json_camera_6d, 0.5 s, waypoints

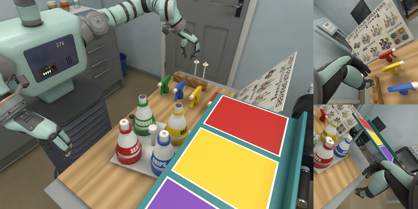R -228 101 427, 2 76 65, 94 21 -27, 38, tips 13 14 105, 20 64 105, 5 65 106. L 140 -213 817, 1 76 65, -99 -10 14, 16, tips 12 -25 105, 20 -54 106, 6 -54 105. Base. Camera 607, -2 -76 -66
{"right": {"position": [-0.228, 0.101, 0.427], "rotation": [0.339, -0.620, 0.708, 0.941, 0.210, -0.266], "gripper": 0.038, "thumb": [0.013, 0.014, 0.105], "index": [0.020, 0.064, 0.105], "middle": [0.005, 0.065, 0.106]}, "left": {"position": [0.140, -0.213, 0.817], "rotation": [-0.170, 0.644, -0.746, -0.985, -0.103, 0.135], "gripper": 0.016, "thumb": [0.012, -0.025, 0.105], "index": [0.020, -0.054, 0.106], "middle": [0.006, -0.054, 0.105]}, "base": [0.000, 0.000, 0.000]}

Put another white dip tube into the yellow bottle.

{"right": {"position": [-0.228, 0.102, 0.427], "rotation": [0.329, -0.624, 0.709, 0.944, 0.204, -0.259], "gripper": 0.038, "thumb": [0.013, 0.014, 0.105], "index": [0.020, 0.064, 0.105], "middle": [0.005, 0.065, 0.105]}, "left": {"position": [0.191, -0.241, 0.891], "rotation": [-0.090, 0.653, -0.752, -0.996, -0.052, 0.074], "gripper": 0.016, "thumb": [0.012, -0.025, 0.105], "index": [0.020, -0.054, 0.106], "middle": [0.006, -0.053, 0.105]}, "base": [0.000, 0.000, 0.000]}
